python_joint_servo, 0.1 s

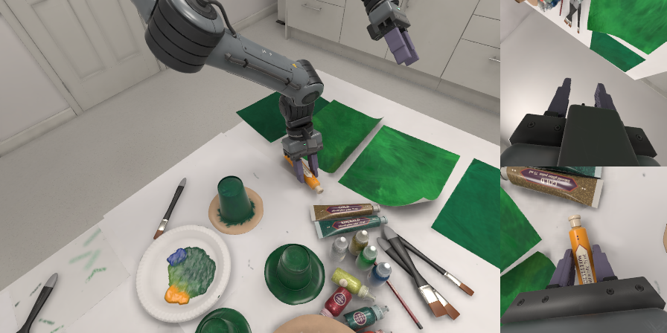R joints 65 12 -120 79 -51 -41 -1, 457 -95 31, 36 -14 -92, -37 -93 0, 33. L joints 23 54 -52 122 -8 -43 -84, 525 148 299, 78 -34 -52, 7 88 -47, 44. Torso joints 528. Base. Camera 724 -496 659, -50 39 -77, 69 72 -9
right.servo_j([1.138, 0.204, -2.090, 1.375, -0.890, -0.708, -0.021])
right.gripper.move(0.033)
left.servo_j([0.404, 0.939, -0.905, 2.136, -0.148, -0.755, -1.469])
left.gripper.move(0.044)
torso.move(0.528)
base.move(0.000, 0.000, 0.000)

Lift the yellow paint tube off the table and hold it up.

right.servo_j([1.182, 0.232, -2.087, 1.471, -0.917, -0.738, -0.009])
right.gripper.move(0.027)
left.servo_j([0.443, 0.968, -0.902, 2.114, -0.265, -0.650, -1.466])
torso.move(0.529)
